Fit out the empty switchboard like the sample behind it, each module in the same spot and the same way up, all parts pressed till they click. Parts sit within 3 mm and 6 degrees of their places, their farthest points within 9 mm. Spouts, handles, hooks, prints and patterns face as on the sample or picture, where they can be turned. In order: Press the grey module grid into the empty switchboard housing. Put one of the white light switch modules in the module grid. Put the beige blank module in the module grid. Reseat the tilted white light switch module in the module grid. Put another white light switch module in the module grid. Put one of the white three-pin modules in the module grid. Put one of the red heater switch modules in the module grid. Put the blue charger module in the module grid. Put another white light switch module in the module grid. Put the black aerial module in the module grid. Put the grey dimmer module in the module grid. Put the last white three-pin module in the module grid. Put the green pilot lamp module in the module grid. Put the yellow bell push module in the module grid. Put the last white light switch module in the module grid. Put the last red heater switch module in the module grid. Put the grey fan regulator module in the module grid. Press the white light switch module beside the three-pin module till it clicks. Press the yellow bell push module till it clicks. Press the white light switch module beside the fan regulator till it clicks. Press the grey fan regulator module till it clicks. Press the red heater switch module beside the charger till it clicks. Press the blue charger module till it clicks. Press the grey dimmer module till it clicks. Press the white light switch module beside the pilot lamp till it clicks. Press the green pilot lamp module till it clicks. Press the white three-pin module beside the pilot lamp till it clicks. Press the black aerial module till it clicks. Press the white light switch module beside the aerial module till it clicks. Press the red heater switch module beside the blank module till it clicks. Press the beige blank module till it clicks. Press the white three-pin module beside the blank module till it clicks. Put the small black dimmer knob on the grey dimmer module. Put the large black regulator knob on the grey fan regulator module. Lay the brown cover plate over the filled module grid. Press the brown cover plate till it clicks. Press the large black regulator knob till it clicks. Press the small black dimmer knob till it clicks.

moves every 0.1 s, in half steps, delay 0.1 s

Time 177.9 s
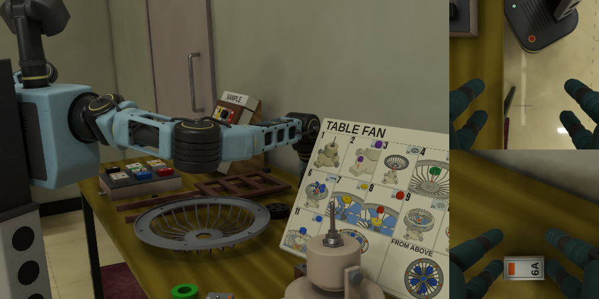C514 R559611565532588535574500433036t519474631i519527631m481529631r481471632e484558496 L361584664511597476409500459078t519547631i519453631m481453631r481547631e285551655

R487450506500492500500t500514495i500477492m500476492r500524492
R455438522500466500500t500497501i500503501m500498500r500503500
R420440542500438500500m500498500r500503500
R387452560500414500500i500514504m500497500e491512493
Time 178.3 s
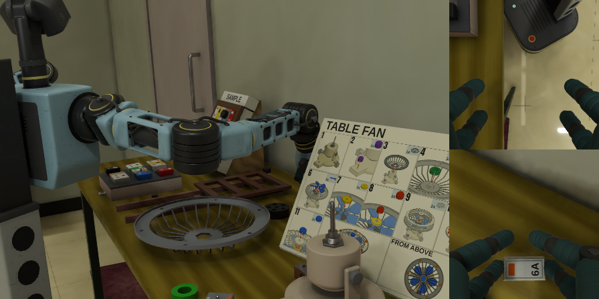C514 R554602569526588539583500445025t519477630i519519629m481529631r481471631e483558495 L361584664510597476409500459078t519547631i519453631m481453631r481547631e285551655

R372460568500400500500r500505500
R364470571500394500500m500495499r500505499
R362474571500390502500m500494499r500506499
R360478568500390502500r500506499
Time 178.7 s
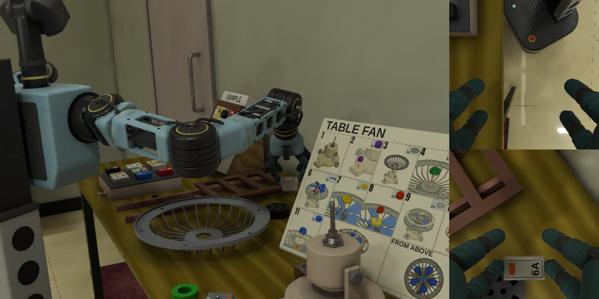C514 R532597580502589546600499499036t519474631i519526631m481529631r481471632e483559496 L361584664510597476409500459078t519547631i519453631m481453631r481547631e285551655

R358480566500390502500m500493499r500507499
R358482566502390502500
R360482564501390504500m500492499
R362484565499390504500r500508498
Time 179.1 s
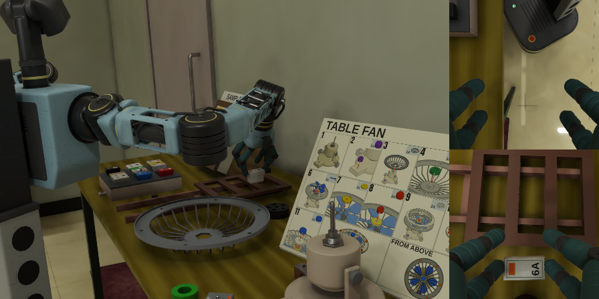C514 R508594591474589538582499557036t519474631i519526631m481529631r481471632e489553502 L361584664510597476409500459078t519547631i519453631m481453631r481547631e285551655

R363486563500390502500m500491499
R363486561500390502500r500509498e549438603
R365486561500392502500m500490498e544430615
R367488559500392502500r500509498
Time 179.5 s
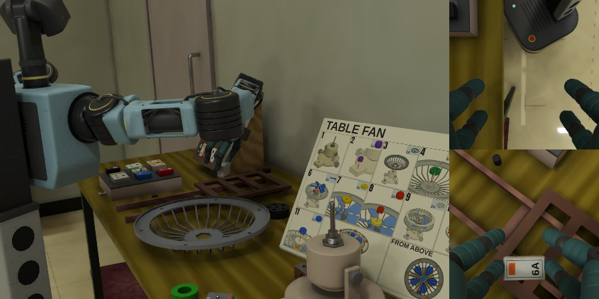C514 R486591601456589515533500595036t519474631i519526631m481529632r481472631e497544518 L361584664510597476409500459078t519547631i519453631m481453631r481547631e285551655

R367490559500392502500m500489498r500510498
R367492559500392502500
R369492560500392502500m500489497
R371494560502392502500m500488497r500511497e479462677
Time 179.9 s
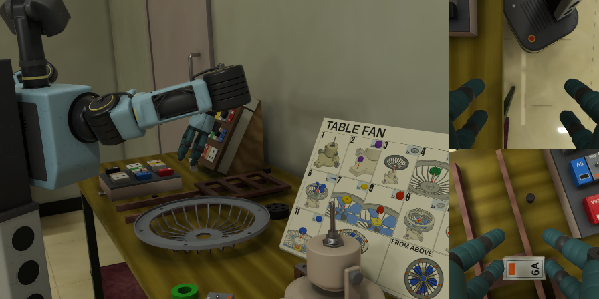C514 R465590611456589486472501596036t519474631i519526631m481528632r481472631e500534543 L361584664510597476409500459078t519547631i519453631m481453631r481547631e285551655

R373494560501392504500e458468680
R373496562501392504500m500488497r500512497e438476680
R373496562500392502500e419486675
R375500562500392502500m500487497r500513497e402500667
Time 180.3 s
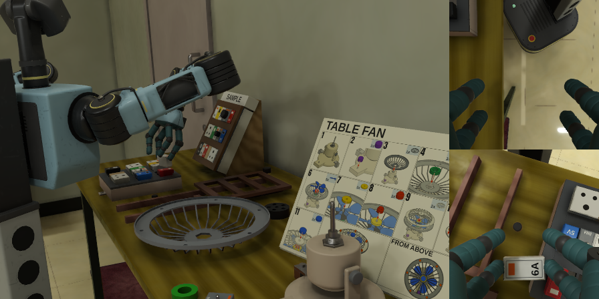C514 R445589621472588463421501562036t519474631i519526631m481528631r481472631e492529572 L361584664510597476409500459078t519547631i519453631m481453631r481547631e285551655

R375502562500392502500e383506654
R377504565502394502500r500514497e369512638
R381506563502396502500m500486496e357514621
R392510558502404500500r500515497e358518596
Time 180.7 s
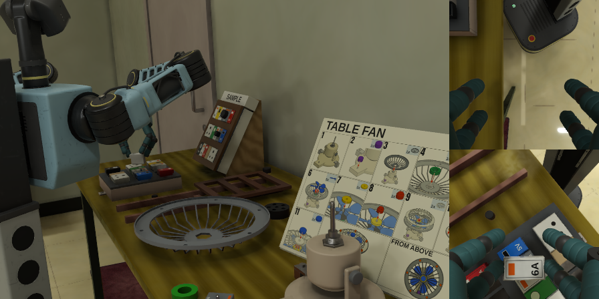C514 R425589632498588452400500505036t519474631i519526631m481528631r481472631e471530596 L361584665510597476409500459078t519547631i519453631m481453631r481547631e285551655

R405516550502416500500e369520574
R426524539502436500500m500485496
R450530526502456500500r500516496
R474524513502476500500
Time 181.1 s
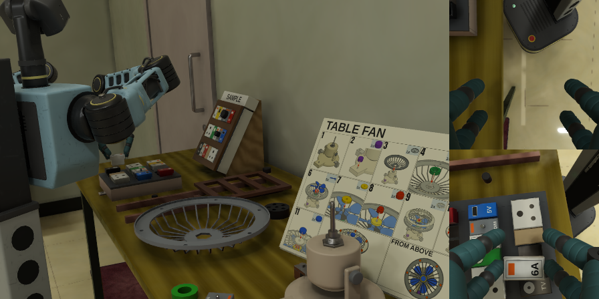C514 R412593639517588455406500465036t519474631i519526631m481528631r481472631e453534606 L361584665511597476409500459078t519547631i519453631m481453631r481547631e285550655

R489514505r500517496
Rm500484496
Rr500518496
Rr500518495
Rm500483496
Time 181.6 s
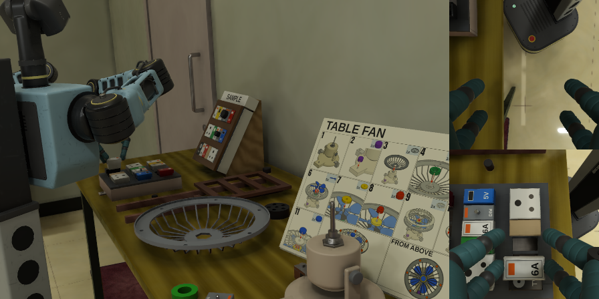C514 R411595640519588457408500460036t519474631i519526631m481528631r481472631e451535607 L361584664511597476409500459078t519547631i519453631m481453631r481547631e285551655

R500504498
R499510496m500483495r500519495
R499518494502498502500m500482495
R499522494
R501524496r500520494
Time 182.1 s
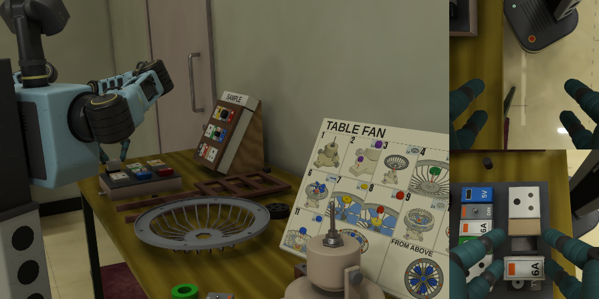C514 R410597640519588457408500460036t519474631i519526631m481528631r481472631e451536607 L361584665511597476409500459078t519547631i519453631m481453631r481547631e285551655

R500524498500500500500m500481495
R500522498
R500522498
R501522496m500480494r500521494
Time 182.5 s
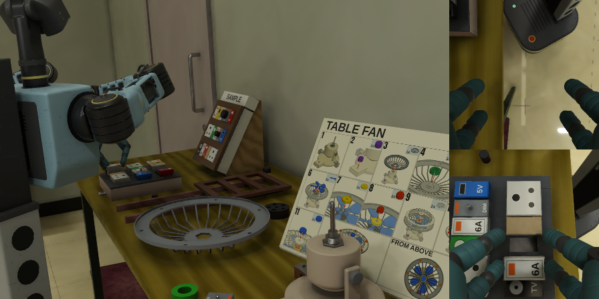C514 R410601640519588457408500460036t519474631i519526631m481528631r481472631e451538608 L361584665511597476409500459078t519547631i519453631m481453631r481547631e285551655

R501520496
R501518496
Rm500480494
R500510498m500479494r500522494
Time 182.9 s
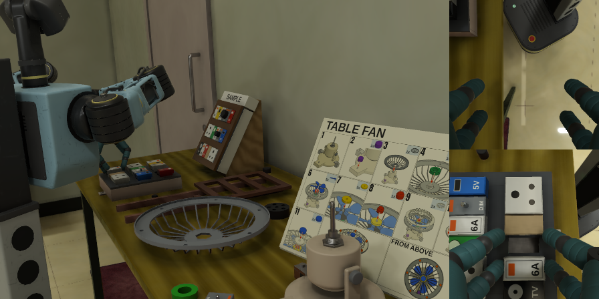C514 R410604640519588457408500460036t519474631i519526631m481528631r481472631e451540608 L361584664511597476409500459078t519547631i519453631m481453631r481547631e285551655

hold
Rr500522493
hold
Rt500494500i500507500m500484495r500517495
R501502496t500482500i500518500m500498499r500503498
